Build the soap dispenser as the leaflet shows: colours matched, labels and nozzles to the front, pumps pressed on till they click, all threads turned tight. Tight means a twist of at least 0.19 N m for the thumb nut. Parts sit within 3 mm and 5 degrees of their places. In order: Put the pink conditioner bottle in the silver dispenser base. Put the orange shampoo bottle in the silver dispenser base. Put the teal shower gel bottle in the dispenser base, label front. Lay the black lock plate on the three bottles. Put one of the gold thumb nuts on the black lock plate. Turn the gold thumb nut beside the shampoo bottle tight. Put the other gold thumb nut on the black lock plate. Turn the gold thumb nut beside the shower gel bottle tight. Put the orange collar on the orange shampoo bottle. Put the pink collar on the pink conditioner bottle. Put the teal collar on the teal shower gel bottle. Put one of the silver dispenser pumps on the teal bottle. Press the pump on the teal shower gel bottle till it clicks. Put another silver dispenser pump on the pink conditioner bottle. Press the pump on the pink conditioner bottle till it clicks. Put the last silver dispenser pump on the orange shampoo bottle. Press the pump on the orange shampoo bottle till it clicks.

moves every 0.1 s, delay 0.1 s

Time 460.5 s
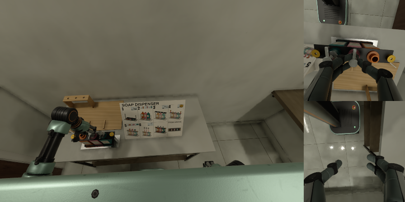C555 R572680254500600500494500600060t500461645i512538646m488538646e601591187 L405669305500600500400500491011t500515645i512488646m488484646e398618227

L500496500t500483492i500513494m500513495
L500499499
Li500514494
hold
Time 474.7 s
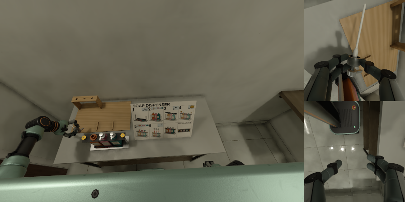C555 R572680254500600500494500600060t500461645i512538646m488538646e602591186 L370688320522594526526468591022t500521645i512479647m488485645e384607234

L536454505498485468500
L533454497496487467500
L531454490494489466500
L528455482492490467500i500520492m500503499
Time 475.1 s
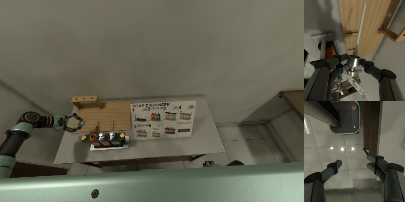C555 R572680254500600500494500600060t500461645i512538646m488538646e601591186 L385670322554578532492467594022t500521645i512479647m488485645e377601231

L526456475491492468500
L525457470490493468500
L524458469489494468500
L522461470489495469500
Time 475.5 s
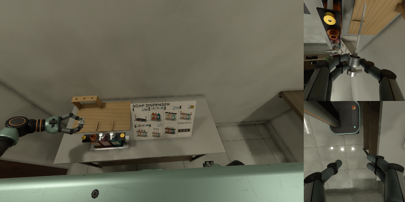C555 R572680254500600500494500600060t500461645i512538646m488538646e602591186 L396652314579552533470487594022t500521645i512479647m488485645e371591224

L519467473491496473500
L514482481494497482500
L507497491497498491500
L503503497
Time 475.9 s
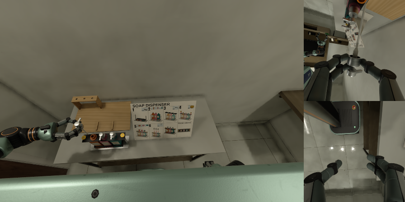C555 R572680254500600500494500600060t500461645i512538646m488538646e602591187 L404639303591525533463511592022t500521645i512479647m488485645e366582218

hold
L501500500
hold
hold
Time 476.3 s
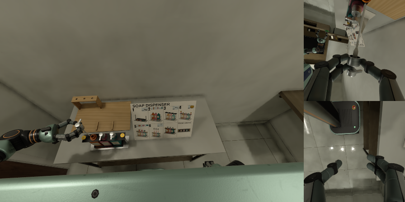C555 R572680254500600500494500600060t500461645i512538646m488538646e602591187 L405640303591523534463513592022t500521645i512479647m488485645e368584217

hold
L500502500501501497500
L500505500501501495500
L501507500500500495500
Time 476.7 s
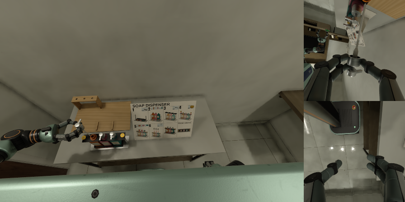C555 R572680254500600500494500600060t500461645i512538646m488538646e601591187 L405640303592520533464513592022t500521645i512479647m488485645e369586218

L501506500
L501504500500500499500
hold
hold
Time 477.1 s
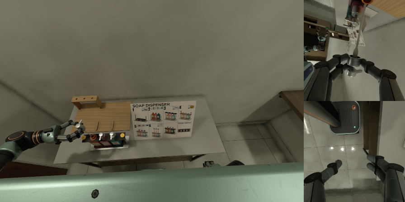C555 R572680254500600500494500600060t500461645i512538646m488538646e601591187 L405642303593517533464514592022t500521645i512479647m488485645e372593218

hold
L500500499
L500502499i500520491m500502500
L501504500
L501504500
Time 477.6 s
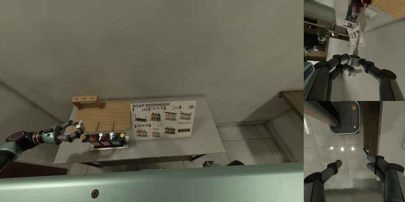C555 R572680254500600500494500600060t500461645i512538646m488538646e601591187 L405643303593517533464514592022t500521645i512479646m488485646e373593218

L501504500
L501504500
L501504500
L500504500
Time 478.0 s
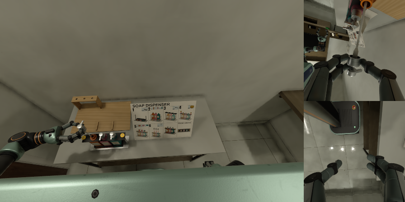C555 R572680254500600500494500600060t500461645i512538646m488538646e601591187 L405645303593517533464514592022t500521645i512479646m488485646e374595219

hold
hold
L501500499
hold
hold
